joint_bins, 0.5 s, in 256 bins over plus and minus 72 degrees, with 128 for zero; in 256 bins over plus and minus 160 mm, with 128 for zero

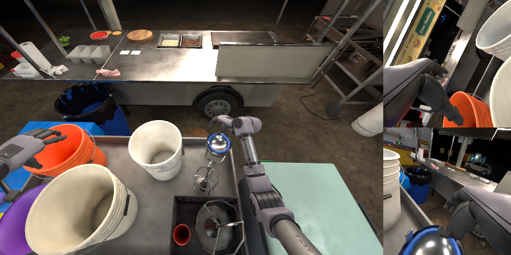R joints 32 9 76 41 -68 -12, 664 -231 227, 6 40 -91, 95 25 18, 44, tips 15 18 124, 23 76 125, 5 77 125, -13 76 122, -34 77 109. L joints 10 73 100 -103 44 150, 545 435 442, 46 19 -87, -79 54 -30, 96, tips 15 12 123, 26 -105 124, 5 -106 125, -16 -106 122, -40 -102 103. Torso joints 725. Base. Head -11 54. Camera 232 -14 893, 57 -11 -81, -19 -98 0

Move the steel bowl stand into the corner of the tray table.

121 140 152 137 116 141 117 128 128 128 128 128 128 128 128 128 128 128 128 128 128 128 128 128 128 128 128 128 255 128 128 128 128 128 128 128 128 128 128 128 128 128 128 128 128 128 128 128 128 128
